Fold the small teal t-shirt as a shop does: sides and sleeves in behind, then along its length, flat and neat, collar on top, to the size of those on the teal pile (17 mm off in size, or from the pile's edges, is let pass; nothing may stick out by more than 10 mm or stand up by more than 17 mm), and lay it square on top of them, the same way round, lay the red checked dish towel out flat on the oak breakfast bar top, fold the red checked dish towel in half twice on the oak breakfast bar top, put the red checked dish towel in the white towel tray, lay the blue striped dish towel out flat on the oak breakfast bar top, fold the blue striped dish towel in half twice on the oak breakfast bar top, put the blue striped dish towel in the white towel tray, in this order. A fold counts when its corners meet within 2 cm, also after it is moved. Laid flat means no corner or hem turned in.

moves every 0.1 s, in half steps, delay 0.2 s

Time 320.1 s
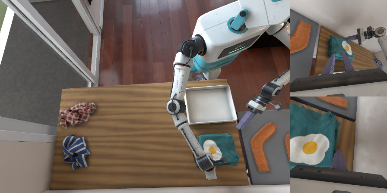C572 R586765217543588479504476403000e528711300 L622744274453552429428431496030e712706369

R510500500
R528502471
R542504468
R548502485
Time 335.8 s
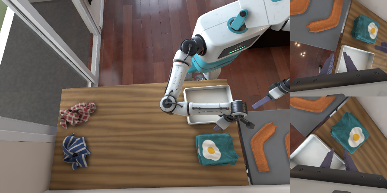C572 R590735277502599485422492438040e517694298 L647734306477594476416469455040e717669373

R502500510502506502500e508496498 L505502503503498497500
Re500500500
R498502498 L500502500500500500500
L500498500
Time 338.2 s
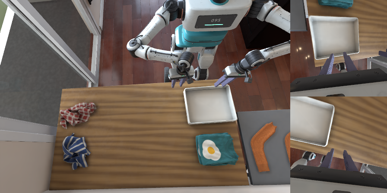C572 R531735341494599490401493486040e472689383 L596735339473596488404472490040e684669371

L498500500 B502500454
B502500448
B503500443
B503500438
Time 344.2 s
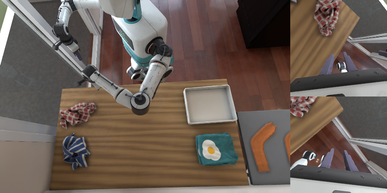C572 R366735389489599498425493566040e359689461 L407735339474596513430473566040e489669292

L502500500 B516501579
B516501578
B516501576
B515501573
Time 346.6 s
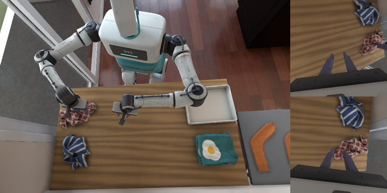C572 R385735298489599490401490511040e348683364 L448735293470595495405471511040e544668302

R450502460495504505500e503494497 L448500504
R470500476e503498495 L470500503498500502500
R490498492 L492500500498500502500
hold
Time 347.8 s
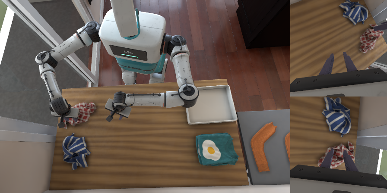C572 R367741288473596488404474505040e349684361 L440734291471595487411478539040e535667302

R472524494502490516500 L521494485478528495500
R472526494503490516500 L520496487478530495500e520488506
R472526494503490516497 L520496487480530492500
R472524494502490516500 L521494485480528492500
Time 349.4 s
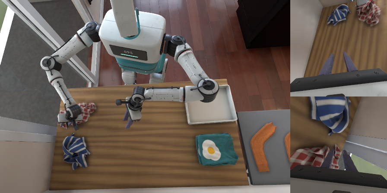C572 R345760283438576482427436478037e351692360 L456730280464585461465526590040e555665306

hold
R491512498500502502500e503496495
R481524496499506504500 Le498490502
R478526493497506505500
R478528495497506507500
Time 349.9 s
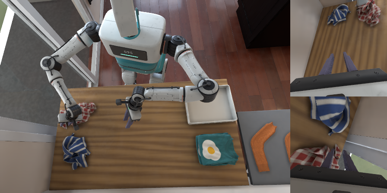C572 R344761283438576483427435479037e352692359 L456730280464585461465526590040e555665307

R480530494499506506500
R480526494499506504500
R476516495
R478506495498500502490
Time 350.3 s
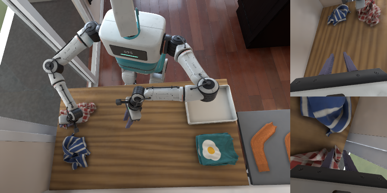C572 R339767282433573485429432483037e354695357 L456730280464585461465526590040e555664307

R487502497
R498504500500500500481
R504504501
R506504501500500500491
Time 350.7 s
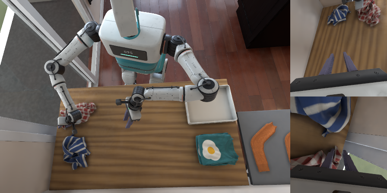C572 R335770281432572485430430485028e355696357 L456730280464585461465526590040e555664307

R506506501
R506506501500500500495
R504504501
R504504501
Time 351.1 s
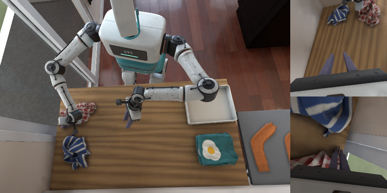C572 R336771281432572485430430485008e355697356 L456730280464585461465526590040e555664307

hold
R502500502
R505484503
R507468503
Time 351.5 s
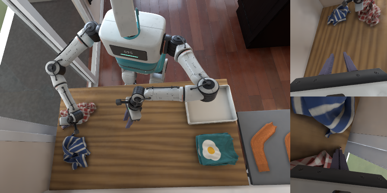C572 R337772281432572485430430485002e355697356 L456730280464585461465526590040e555664307

R509462502
R509462502
R509464504
R507466505
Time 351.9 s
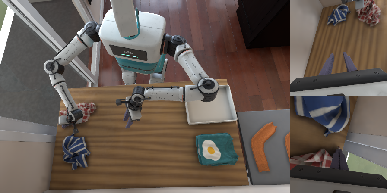C572 R339766282432572485430431485002e354695357 L456730280464585461465526590040e555664307

R504478501
hold
R500500500
hold
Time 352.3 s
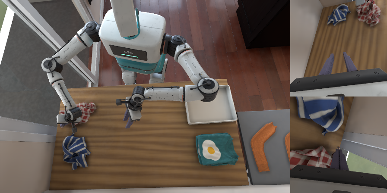C572 R340759282432572485430431485002e353692357 L456730280464585461465526590040e555664307

hold
R511472502498494502500
R522444505499488504500
R526432508499488504500e487466513
R525434509497490507500e492466508
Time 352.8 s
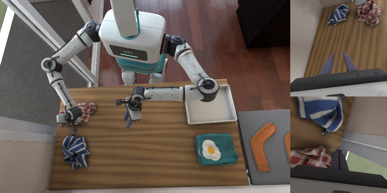C572 R342755283432571483431429483002e352689359 L456730280464585461465526590040e555664307

R526434506497488507500
R526434506499488506500
R524434507499488506500 L500500500
R524434507497488505500
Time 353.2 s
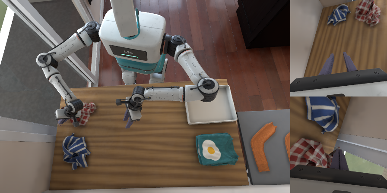C572 R347742284431568475436426479002e350684361 L456730280464585461465526590040e555664307

R526434506497488505500
R524434507499488506500
R524434507499488506500e499468506
R526434506497488507500e503466503
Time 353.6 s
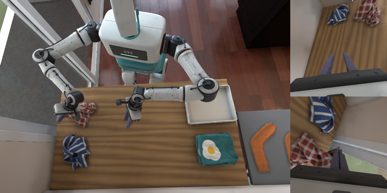C572 R353727286431565468441424474002e349679363 L456730280464585461465526590040e555664307

R526434506497488507500e503470503
R526434506497488505500e503468505
R526436506497488505500e508456507
R526434506497488507500e510442510
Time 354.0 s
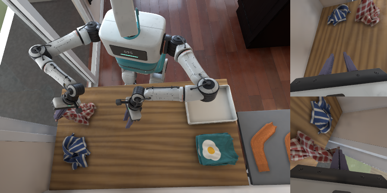C572 R359710288431560459448420470002e349670365 L456730280464585461465526590040e555664307

R528436504497488507500e511442512
R531436499497488505500e511444514
R532436497497486503500e513450513
R532436497495486505500e511460512
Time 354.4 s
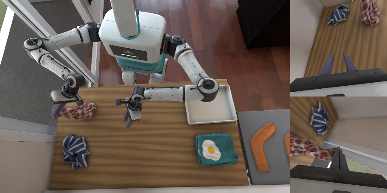C572 R365696289433556451455417467002e351657367 L456730280464585461465526590040e555664307

R533436499495486505500
R532436497495486505500
R530436497495486505500
R530436497495486505500
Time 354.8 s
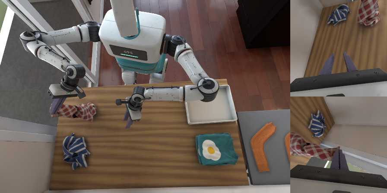C572 R372683288436553443460415466002e353651369 L456730280464585461465526590040e555664307

R533436499495486505500
R533436499495486503500e511474512
R532436497495484503500e509474514
R532436497495484505500
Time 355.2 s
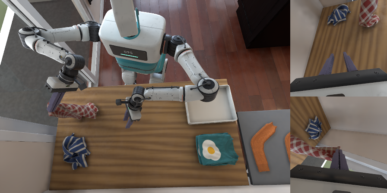C572 R379669288441548435467412465002e355646370 L456730280464585461465526590040e555664307

R533436499495486505500
R532440497495486505500
R536446496497486503500
R538454496497486503500
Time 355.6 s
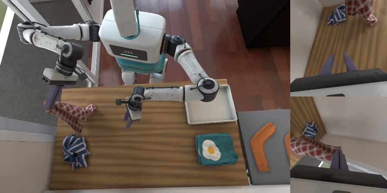C572 R386654287448544427474410464002e358641373 L456730280464585461465526590040e555664307

R540460495497486503500
R542460495496486501500
R541458493498486500500e517482502
R541458493498484500500e517482502
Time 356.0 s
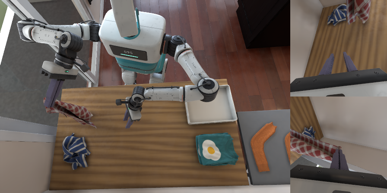C572 R396643286456541420480409464002e362637372 L456730280464585461465526590040e555664307

R542458495496484501500
R540460495496486501500
R540460495498486502500
R542460495498486502500
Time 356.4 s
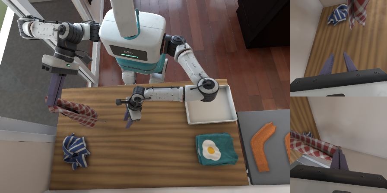C572 R405633285465539415485408464002e365633372 L456730280464585461465526590040e555664307

R542458495496486501500
R538462494496486501500
R524476497
R508492498500496500500
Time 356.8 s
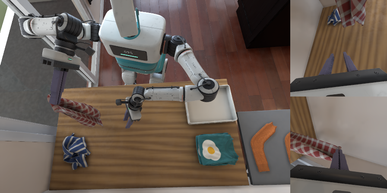C572 R413625284473538412489407464002e369631371 L456730280464585461465526590040e555664307

hold
hold
hold
hold
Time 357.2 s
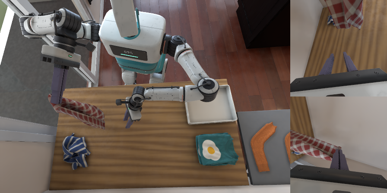C572 R416622283477538410491407464002e370630370 L456730280464585461465526590040e555664307

hold
hold
hold
hold
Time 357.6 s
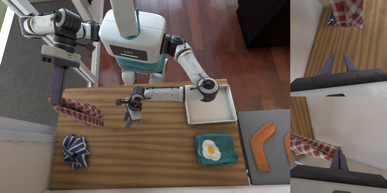C572 R416622283477538410490407464002e370630370 L456730280464585461465526590040e555664307

hold
hold
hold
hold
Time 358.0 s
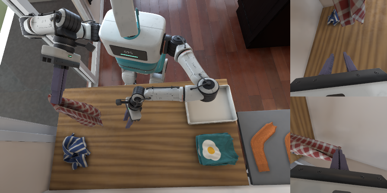C572 R416622283477538410490407464002e370630370 L456730280464585461465526590040e555664307

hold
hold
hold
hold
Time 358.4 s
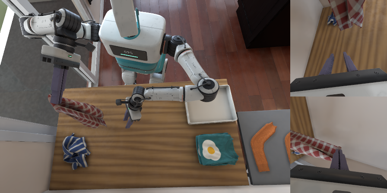C572 R416622283477538410490407464002e370630370 L456730280464585461465526590040e555664307

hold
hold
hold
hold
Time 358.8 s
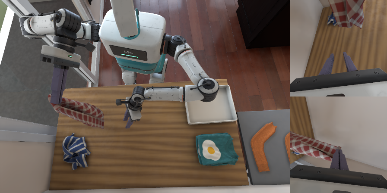C572 R416622283477538410490407464002e370630370 L456730280464585461465526590040e555664307

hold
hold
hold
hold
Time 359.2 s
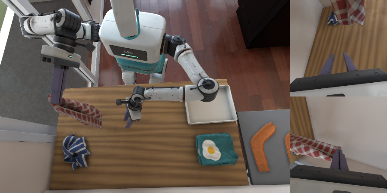C572 R416622283477538410490407464002e370630370 L456730280464585461465526590040e555664307

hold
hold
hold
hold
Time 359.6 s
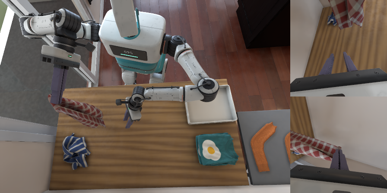C572 R416622283477538410490407464002e370630370 L456730280464585461465526590040e555664307

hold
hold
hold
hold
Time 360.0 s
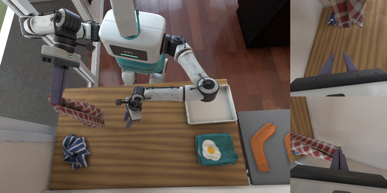C572 R416622283477538410490407464002e370630370 L456730280464585461465526590040e555664307

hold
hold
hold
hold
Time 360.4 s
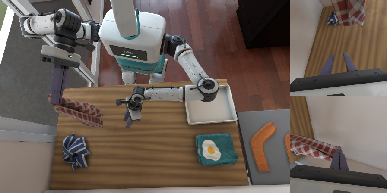C572 R416622283477538410490407464002e370630370 L456730280464585461465526590040e555664307

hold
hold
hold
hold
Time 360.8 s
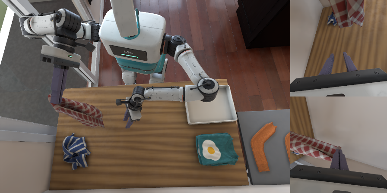C572 R416622283477538410490407464002e370630370 L456730280464585461465526590040e555664307

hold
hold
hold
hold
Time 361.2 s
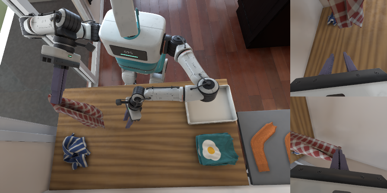C572 R416622283477538410490407464002e370630370 L456730280464585461465526590040e555664307

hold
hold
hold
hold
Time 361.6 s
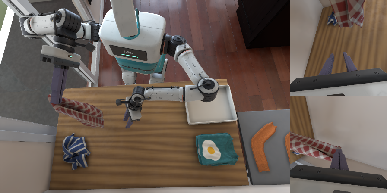C572 R416622283477538410490407464002e370630370 L456730280464585461465526590040e555664307

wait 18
B494500507
B483500523
B471499540
R508496507 L505496503 B461498553
B456498560
